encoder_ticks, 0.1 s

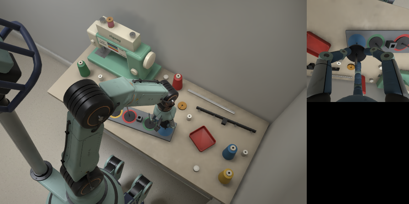R joints 16 5 121 5 42 -92, 351 -103 114, -1 0 -100, 29 96 0, 38, tips 0 -28 146, 22 13 146, -24 14 146. Torso joints 143. Base. Camera -53 -358 1230, 36 28 -89, 56 -83 -3
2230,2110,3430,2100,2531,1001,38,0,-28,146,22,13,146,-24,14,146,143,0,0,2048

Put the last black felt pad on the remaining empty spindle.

2226,2154,3449,2105,2467,999,23,0,-17,143,8,5,140,-11,6,141,143,0,0,2048
